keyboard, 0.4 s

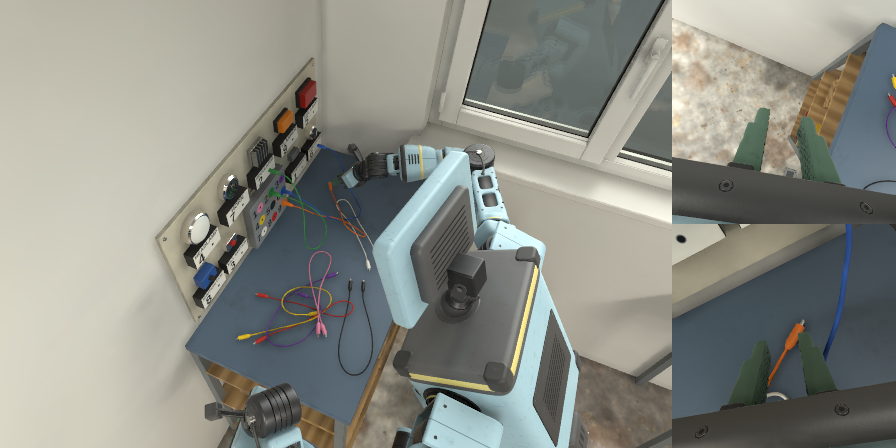R 21 1211 1175, -60 70 39, 60 6 80, 28. L -177 986 269, -41 91 9, 25 1 97, 28. Base. Camera 1279, 1 78 63, 100 -1 0

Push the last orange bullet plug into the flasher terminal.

R> a2 f15 w8 i2 e1 l2
